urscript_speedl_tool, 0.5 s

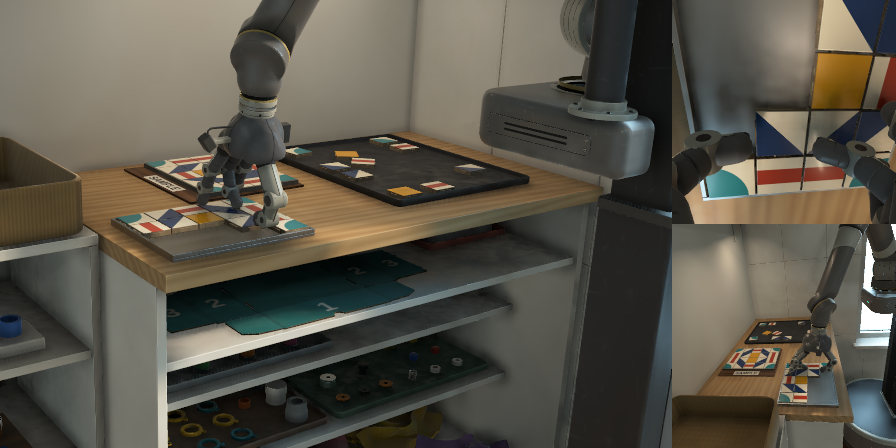R -126 471 1532, -8 99 11, -60 -14 79, 50, tips 0 -39 158, 30 95 176, 0 34 161, -30 96 176. Base. Camera 498, 1 30 95, 100 -4 0

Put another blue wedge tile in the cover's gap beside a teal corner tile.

speedl(in_tool([-0.134, 0.028, -0.052, 0.03, -0.01, 0.00]), a=5)
rq_move(173)
set_thumb([0.000, 0.002, -0.001])
set_index([0.000, 0.045, -0.028])
set_middle([0.000, 0.000, 0.000])
set_ring([0.000, 0.045, -0.030])
set_base([0.000, 0.000, 0.000])
